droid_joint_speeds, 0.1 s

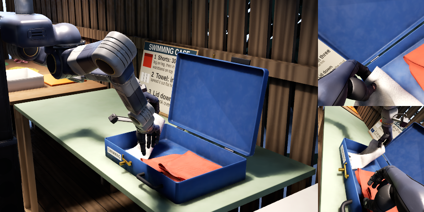R joints 86 98 -140 115 6 12 57, 341 -261 144, 12 13 -98, 66 73 18, 32, tips 14 24 124, 21 70 125, 4 71 125, -13 71 122, -28 72 109. L joints 12 62 -86 85 24 -79 74, 537 -20 161, 3 0 -100, -100 1 -3, 0, tips 18 -45 122, 22 -62 127, 5 -57 126, -13 -51 122, -28 -54 109. Torso joints 690. Base. Camera -431 -1433 716, 56 78 -28, 81 -58 -1

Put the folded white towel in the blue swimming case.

[0.00, 0.02, 0.01, 0.01, 0.00, 0.00, 0.01, 0.67, 0.000, 0.000, 0.000, 0.000, 0.000, 0.000, 0.000, 0.000, 0.000, 0.000, 0.000, 0.000, 0.000, 0.000, 0.000, -0.12, 0.01, 0.02, -0.44, 0.19, 0.24, -0.18, 1.00, 0.000, 0.000, 0.000, 0.000, 0.000, 0.000, 0.000, 0.000, 0.000, 0.000, 0.000, 0.000, 0.000, 0.000, 0.000, -0.004, 0.000, 0.000, 0.00]
